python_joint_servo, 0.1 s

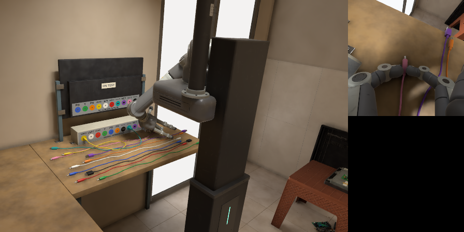R joints 43 98 45 90 76 -97 76, 592 -230 12, 17 -70 -70, -92 -36 14, 4, tips 0 -18 157, 30 126 156, 0 10 161, -30 125 157. Torso joints 982. Base. Camera -623 775 675, 69 -65 -33, -66 -74 8
arm.servo_j([0.753, 1.706, 0.779, 1.574, 1.318, -1.696, 1.320])
arm.gripper.move(0.004)
arm.move_thumb(0.000, -0.018, 0.157)
arm.move_index(0.030, 0.126, 0.156)
arm.move_middle(0.000, 0.010, 0.161)
arm.move_ring(-0.030, 0.125, 0.157)
torso.move(0.982)
base.move(0.000, 0.000, 0.000)

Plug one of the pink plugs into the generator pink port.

arm.servo_j([0.748, 1.684, 0.791, 1.609, 1.351, -1.730, 1.342])
arm.gripper.move(0.012)
arm.move_thumb(0.000, -0.022, 0.157)
arm.move_middle(0.000, 0.015, 0.161)
arm.move_ring(-0.030, 0.127, 0.155)
